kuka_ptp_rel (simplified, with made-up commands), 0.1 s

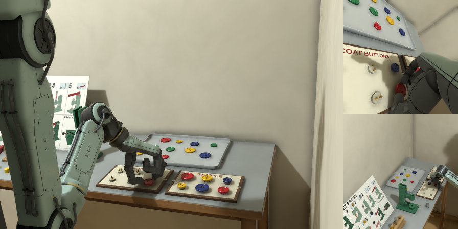R joints -26 -10 133 -36 -102 32, 423 40 17, -9 -20 -97, 91 -42 0, 15, tips 22 33 129, 23 79 131, 8 54 76, -13 52 67. Torso joints 586. Base. Camera -280 -696 568, 71 63 -32, 64 -76 -7

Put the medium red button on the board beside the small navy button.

PTP_REL {A1 -0.03, A2 0.26, A3 0.50, A4 -0.12, A5 -0.61, A6 -0.44}
GRIP(16.2)
